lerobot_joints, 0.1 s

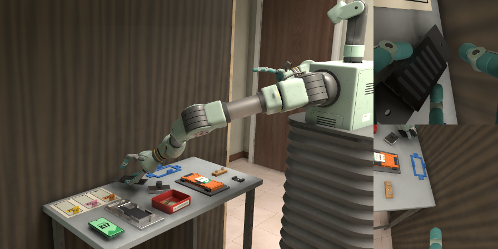R joints 47 40 -25 131 -124 75 -115, 470 -60 390, 41 85 -33, 91 -39 13, 142, tips 0 -82 147, 71 41 147, -71 41 147. L joints 67 54 -102 75 30 -57 -59, 638 539 58, 65 47 -59, 48 35 80, 60, tips 0 37 147, 34 -18 146, -34 -18 147. Torso joints 490. Camera -660 1285 648, 75 -61 -25, -63 -78 1
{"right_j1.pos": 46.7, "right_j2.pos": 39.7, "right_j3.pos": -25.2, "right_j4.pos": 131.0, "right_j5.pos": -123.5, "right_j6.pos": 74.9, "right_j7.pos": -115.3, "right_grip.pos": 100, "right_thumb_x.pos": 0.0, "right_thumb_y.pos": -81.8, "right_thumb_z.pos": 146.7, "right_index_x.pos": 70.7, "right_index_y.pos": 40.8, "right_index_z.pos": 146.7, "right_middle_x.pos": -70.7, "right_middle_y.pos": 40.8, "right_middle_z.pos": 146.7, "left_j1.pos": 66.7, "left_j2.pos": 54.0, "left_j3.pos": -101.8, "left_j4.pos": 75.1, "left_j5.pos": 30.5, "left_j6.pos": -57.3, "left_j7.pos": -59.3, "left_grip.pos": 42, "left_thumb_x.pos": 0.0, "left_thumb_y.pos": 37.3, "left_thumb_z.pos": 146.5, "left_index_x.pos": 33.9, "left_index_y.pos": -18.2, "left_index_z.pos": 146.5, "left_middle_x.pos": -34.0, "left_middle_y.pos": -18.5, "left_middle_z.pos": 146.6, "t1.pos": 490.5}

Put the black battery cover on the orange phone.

{"right_j1.pos": 46.7, "right_j2.pos": 39.7, "right_j3.pos": -25.2, "right_j4.pos": 131.1, "right_j5.pos": -123.5, "right_j6.pos": 75.0, "right_j7.pos": -115.2, "right_grip.pos": 100, "right_thumb_x.pos": 0.0, "right_thumb_y.pos": -81.8, "right_thumb_z.pos": 146.7, "right_index_x.pos": 70.7, "right_index_y.pos": 40.8, "right_index_z.pos": 146.8, "right_middle_x.pos": -70.7, "right_middle_y.pos": 40.8, "right_middle_z.pos": 146.8, "left_j1.pos": 67.5, "left_j2.pos": 58.7, "left_j3.pos": -101.3, "left_j4.pos": 89.8, "left_j5.pos": 30.2, "left_j6.pos": -64.8, "left_j7.pos": -57.6, "left_grip.pos": 32, "left_thumb_x.pos": 0.0, "left_thumb_y.pos": 37.2, "left_thumb_z.pos": 147.0, "left_index_x.pos": 25.8, "left_index_y.pos": -18.1, "left_index_z.pos": 145.5, "left_middle_x.pos": -26.1, "left_middle_y.pos": -17.5, "left_middle_z.pos": 145.7, "t1.pos": 490.5}
